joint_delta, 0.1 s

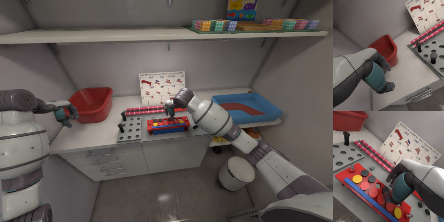R joints 46 35 -43 111 33 -82 37, 669 -112 998, -1 2 -100, 98 20 -1, 40, tips 21 28 153, 30 88 154, 6 88 155. L joints 29 29 15 113 33 -102 -1, 616 459 1092, -1 0 -100, -100 1 1, 43, tips 21 -26 153, 30 -89 155, 6 -90 154. Torso joints 564. Base. Head -8 42. Camera 117 -12 1551, 74 -10 -67, -14 -99 0

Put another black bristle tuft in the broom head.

R525469486496511484481501t500500500i500501500m500500500 L500500500498500501499499t500500500i500500500m500500500 B500500500
